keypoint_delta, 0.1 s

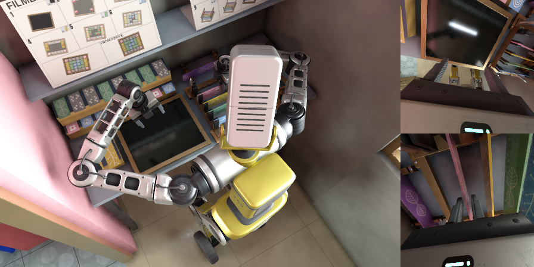R 91 1149 846, 0 100 1, 48 1 -88, 19. L -199 1001 589, 19 98 10, 81 -21 55, 85. Base. Camera 2049, -1 89 46, 100 1 0

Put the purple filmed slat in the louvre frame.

R500490500 L500500500 B500500500
